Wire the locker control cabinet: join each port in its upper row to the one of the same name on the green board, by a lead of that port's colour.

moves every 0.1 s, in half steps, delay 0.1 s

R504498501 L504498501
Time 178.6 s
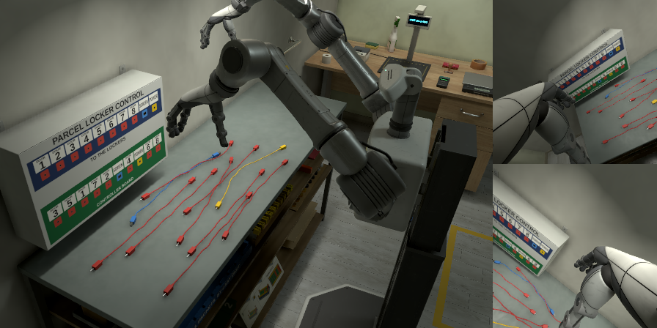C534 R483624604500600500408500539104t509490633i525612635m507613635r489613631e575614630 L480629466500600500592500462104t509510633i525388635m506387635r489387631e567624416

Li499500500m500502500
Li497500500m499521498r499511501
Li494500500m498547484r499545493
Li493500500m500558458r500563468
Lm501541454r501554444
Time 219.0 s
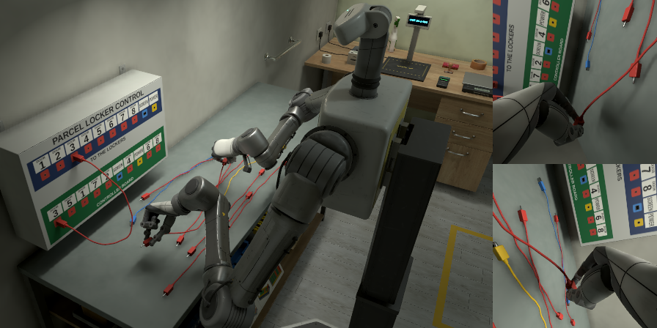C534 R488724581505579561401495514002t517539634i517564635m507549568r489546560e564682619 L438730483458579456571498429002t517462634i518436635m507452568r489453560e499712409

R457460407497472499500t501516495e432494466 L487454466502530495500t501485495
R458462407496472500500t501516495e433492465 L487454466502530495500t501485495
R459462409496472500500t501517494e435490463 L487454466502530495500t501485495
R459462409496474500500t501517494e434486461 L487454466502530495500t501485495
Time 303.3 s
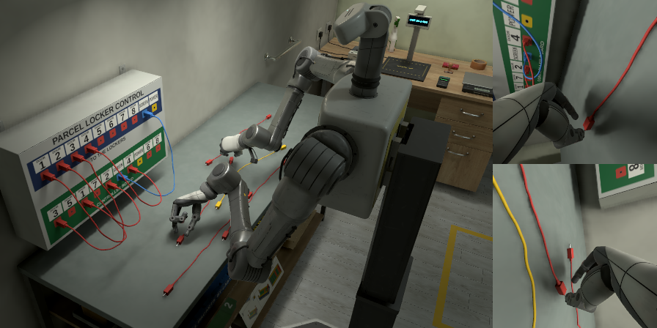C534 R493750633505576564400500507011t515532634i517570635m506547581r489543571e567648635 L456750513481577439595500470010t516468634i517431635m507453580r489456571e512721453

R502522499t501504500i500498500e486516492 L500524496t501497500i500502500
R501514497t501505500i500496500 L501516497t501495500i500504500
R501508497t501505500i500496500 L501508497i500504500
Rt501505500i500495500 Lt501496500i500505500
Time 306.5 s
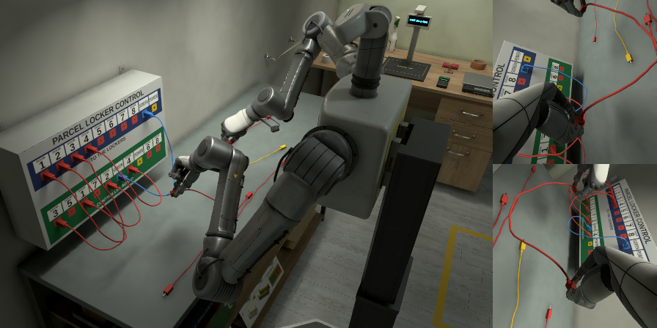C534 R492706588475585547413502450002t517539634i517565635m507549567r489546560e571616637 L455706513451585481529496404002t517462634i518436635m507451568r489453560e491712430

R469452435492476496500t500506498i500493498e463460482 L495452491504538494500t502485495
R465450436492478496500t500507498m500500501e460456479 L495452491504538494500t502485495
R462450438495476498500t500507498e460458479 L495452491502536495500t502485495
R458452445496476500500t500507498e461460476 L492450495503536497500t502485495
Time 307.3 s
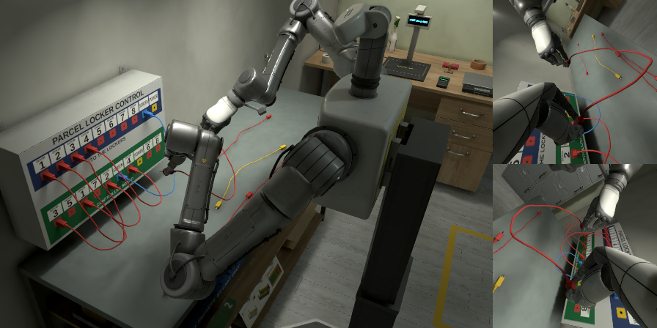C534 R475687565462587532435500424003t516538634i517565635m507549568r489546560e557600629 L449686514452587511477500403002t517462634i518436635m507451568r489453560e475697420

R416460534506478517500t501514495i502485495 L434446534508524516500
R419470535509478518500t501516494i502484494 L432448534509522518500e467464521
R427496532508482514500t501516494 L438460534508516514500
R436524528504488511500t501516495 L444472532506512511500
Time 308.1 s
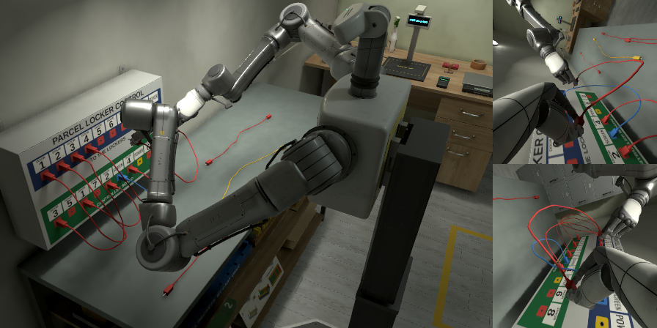C534 R444689576443577527454498411002t517538634i517564635m507549568r489546560e549610628 L424672529445578530455502411002t517462634i518436635m507451568r489453560e462683428

R464588501t501516494 L467504527501500502500
R465578492t502516494 L471504526
R470562483t502516494 L478504521
R474548478t502516494 L484502515e497498525
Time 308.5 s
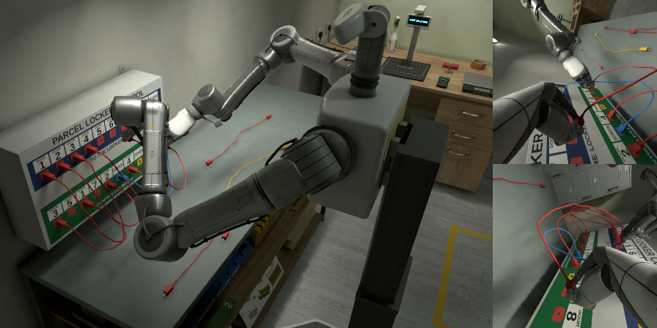C534 R436707577443577527455498411002t517539634i517564635m507549568r489546560e542629625 L416673535445578530455502411002t517462634i518436635m507451568r489453560e460681433

R484532480t501514496i502487496m500500499 L491500510
R491518486t500508498i501492498 L494500507
R497506493t500507498i501493498
Rt500507498m500500501
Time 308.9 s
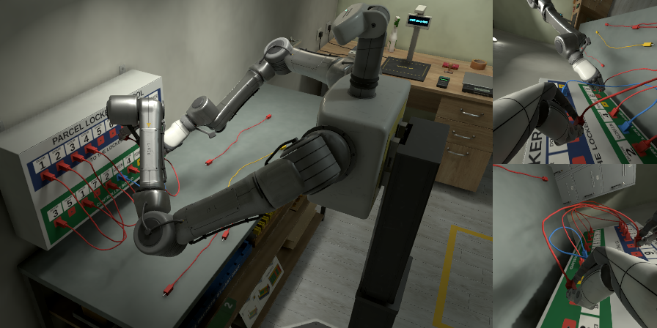C534 R431715573443577527454498411002t517538634i517565635m507549567r489546560e538637622 L413674538445577531455503411002t517462634i518436635m507451568r489453560e460680436

R502498499
hold
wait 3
R504498499
hold
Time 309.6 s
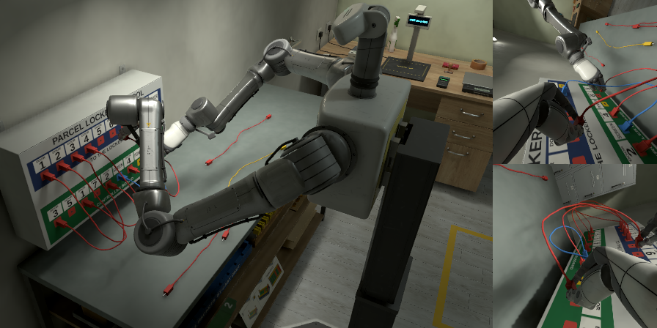C534 R431715573442577527454497411003t516538634i517565635m507549568r489546560e538638622 L413674538444577531455503411002t517462634i518436635m507451568r489453560e460680436

hold
hold
R496498506500498500500 L497498503
R489500511 L489498506501502502500
R486500509 L486498508
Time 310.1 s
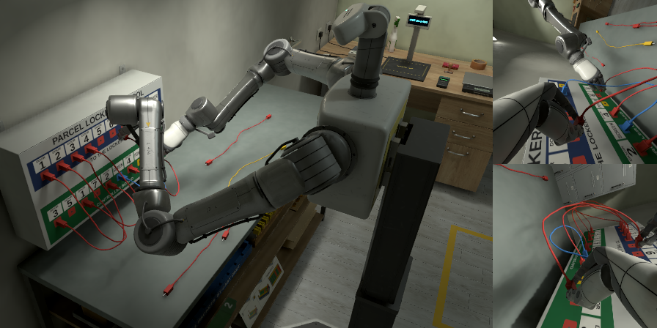C534 R430715574442577527455497411003t516538634i517565635m507549568r489546560e537638621 L412674539444577531454503411002t517462634i518436635m507451568r489453560e460680437

R488498507 L488498507
R489496504 L489496506
R489496506 L491496505
L495498504
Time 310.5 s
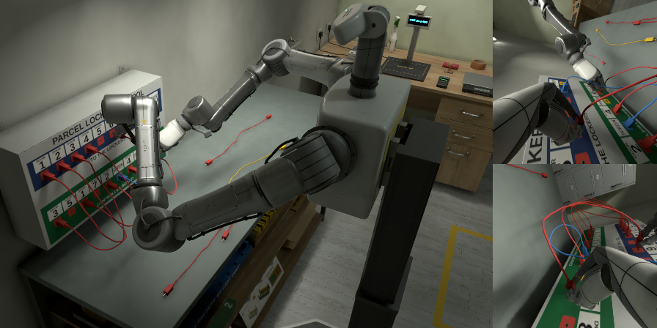C534 R427715576442577527455497411003t516538634i517565635m507549568r489546560e536637621 L409674540444577531454503411002t517462634i518436635m507451568r489453560e459679438

Rt501509498i502491498r500500501
Rt501510497i502490497
Rt501512496i502488496r500501500
R498500501t502515495i502485494r500500499 L498498501t503483494i502516494
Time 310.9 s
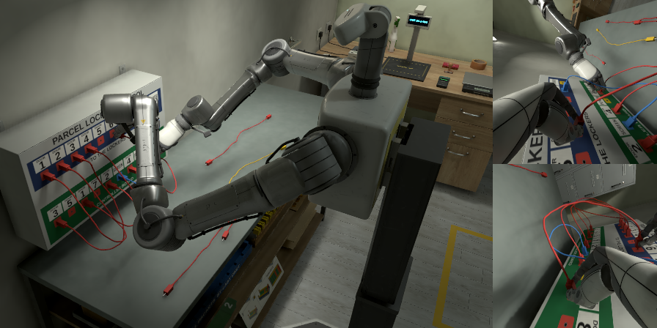C534 R427715576442577527455497411002t517539634i518565636m507549568r489547561e536637620 L409674540444577531454503411002t517462634i518436635m507451568r489453560e459678439

R495500504t503525490i504475489m500500501r500499500 L494500502t505472488i505527487m500501501r500501501
R490502508t505537481i507463480r500499501 L489500504t506462481i507536480
R487502511t505540479i508462479 L483502506t506462480m500501500
R487504511t505539480m500500499r500501500 L483502506t506462480i508537479m500500499r500500499
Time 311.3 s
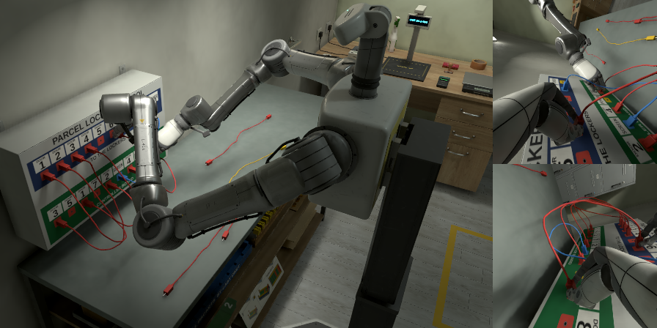C534 R426716576442577527455497411000t517540634i517564635m507549569r489546561e535638620 L408674541444577531454503411000t517461634i517437635m507452569r489454561e458678439

R484504515t505538480 L479504508t506463481m500499499
R478506517t505538480r500500499 L476506509t506463481
R475506518t505538480r500500499 L472508511t506463481
R477506519t505538480 L471506509t505462480
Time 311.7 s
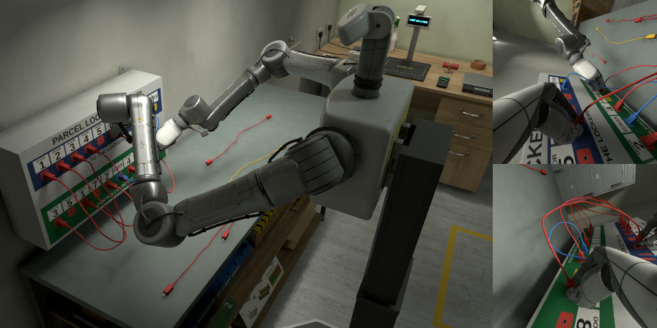C534 R424716577442577526456497410000t517540633i517564635m507549568r489547561e534638618 L406674541444577531454503411001t517461633i518437635m507451568r489454560e458677440

R475508520t505538480 L470508511t505463480
Rt505538480 L472508511t505463480
Rt505538480 Lt505463480
Rt505538480 Lt504463481
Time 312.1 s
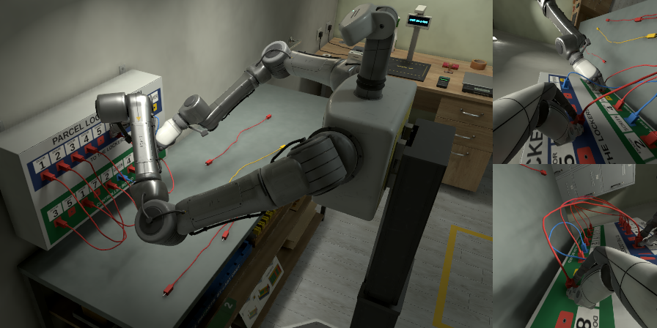C534 R424716577442577526456497410000t517541633i518565635m507549568r489547560e533639618 L405674541445577532453503412000t517460633i518436635m507451568r489454560e458676441

Rt505538480 Lt504463481
R484506515t505538480 L483506506t504463481
R492504507t505538480 L491504504t504463481
R499502503t505538480 L501502502t504463481
R506500498t505538480 L510500498t504463481
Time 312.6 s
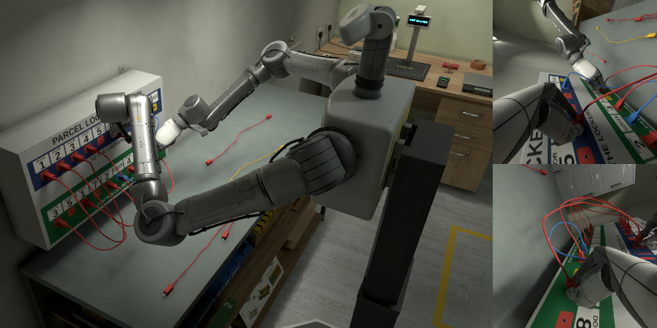C534 R424716577442577526456497410000t517540633i517565635m507548568r489547560e534638619 L405674541444577531454503411000t517460633i518436635m507451568r489454560e458677440

R507498495t505538480 L512498498t505463480
Rt505538480 Lt505462480
Rt505538480 Lt505462480
R506498498t505538480 Lt505462480
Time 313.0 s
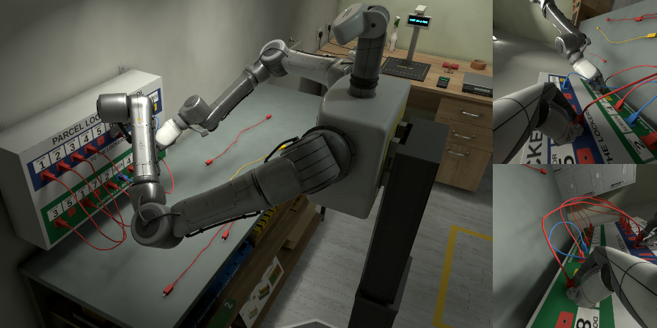C534 R424716577442577527455497411000t517540633i517564635m507548568r489547560e535638620 L406674541444577531454503411001t517461633i517436635m507451568r489454560e458677440

Rt505538480 Lt504466483i507534482
Rt504532484i507467483m500500501r500499501 Lt502483494i503516494
R504498499t501515494i503483493m500500502r500498505 L506498498t500501500i500499500
Rt499497500i500501500m500497508r500497510
Rt499492501i500505501m500499507
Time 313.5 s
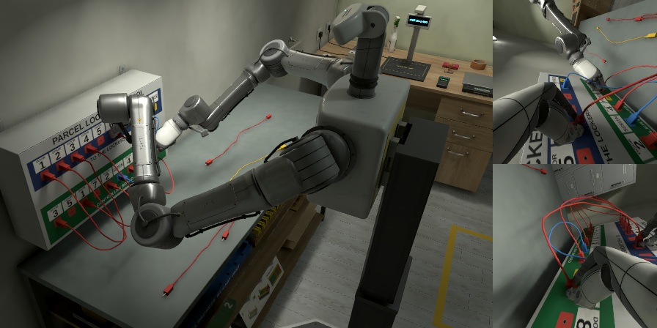C534 R424716577442577527455497411002t517539634i517565635m507547571r489544565e535638620 L406674541444577531454503411004t516463634i517434635m507451568r489454560e458677439

R506492500t499492501i499505501r500499506 L506494498t500500499i500500499
R508480499t499493501i499504500m500500503 L507486497t500501500i500499500
R520462497t499498500i499501500m500500502 L520478486t500503500i500497500
R538442492m500500502 L538474471
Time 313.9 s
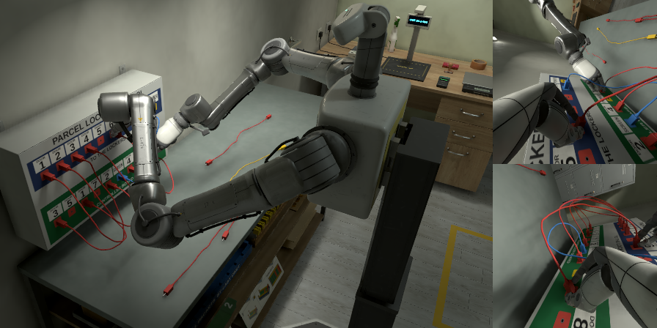C534 R426713577442577527455497411012t515531635i516570636m507547576r489543571e535636620 L407672541444577531454503411006t516464634i517434635m507451568r489454560e458677439

R554424490t500501500i500499500m500500502 L549476454t499503500m500500502r500501503e508510469
R562414494m500500502 L554478444499500498500i499500500m500502507r500501506e509514462
R562410496m500500502 L554492439499498496500m500501505r500501507
R563408498m499501502 L555506441496494495500i499500500m500501507r500501506
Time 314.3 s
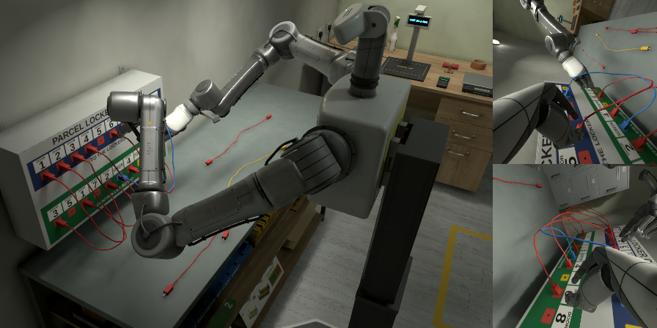C534 R436698576442577527455497411011t515531635i516570636m507546579r489543571e542623625 L417668531444577531454503411010t516467634i517431635m507453572r489455564e459679432

R565414497499502498500e541406508 L559518446495490493500m500500506r500501505
R568424494499504496500e542410503 L565526452494488489500m500500506r500501504
R573444485497508493500 L567532458493486488500m500500502
R578466475496512489500 L569534461492486486500m500500502
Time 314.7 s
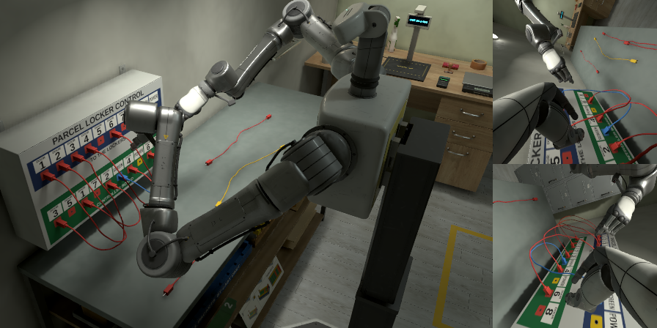C534 R450681575443578528453497412011t515531635i516570636m506547580r489543571e552605628 L429672520446581525461502408010t516468634i516431635m507453579r489456571e464684423

R585488466492518484500 L569534461492484486500e527532481
R589506458491522482500 L569534461492484486500e530534482
R586516457491522482500 L564532465493486488500e529530485
R577516460492520484500 L554528469494488489500
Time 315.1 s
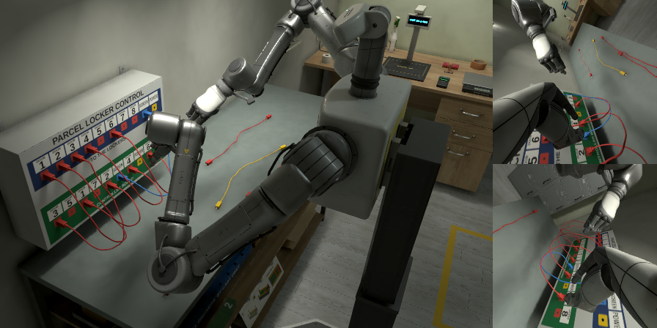C534 R467680568455584530442498419011t515531635i516570636m506547580r489543571e558595628 L443680512452586515472501404010t516468634i516431635m507453580r489456571e470691418

R560514471494516485500 L542522476496490491500
R540508481496510491500 L529514485497494493500
R521504488498506494500 L516506492
hold
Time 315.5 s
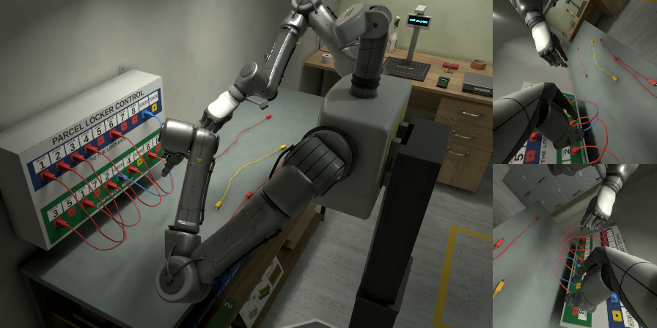C534 R479683562466589530434500425011t515531635i516570636m506547580r489543571e558595628 L451684508456589511477500403010t516468634i516431635m507453580r489456571e475695414

hold
L502498499
hold
B500498500
B499491500
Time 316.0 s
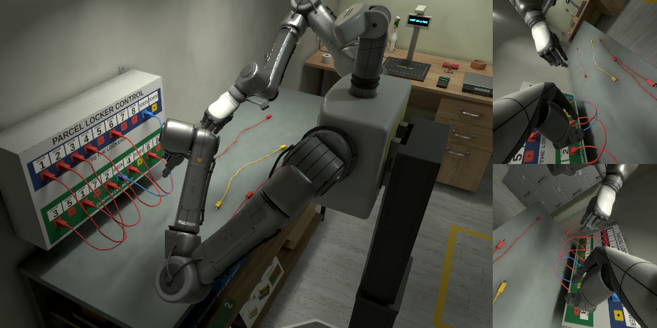C534 R479683562466589530433500425011t515531635i516570636m506547580r489543571e558594627 L451684508456589510477500403010t516468634i516431635m507453580r489456571e475695414

R503498501 B498479500
B497467500
B497456500
B496447500
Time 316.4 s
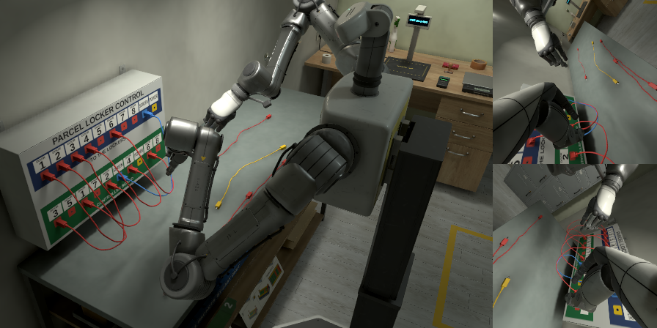C534 R482683567467589531433501425011t515531635i516570636m506547580r489543571e563594634 L454685513456589511477501403010t516468634i516431635m507453580r489456571e479695421

B495439500
B494435500
B494432500
B494432500
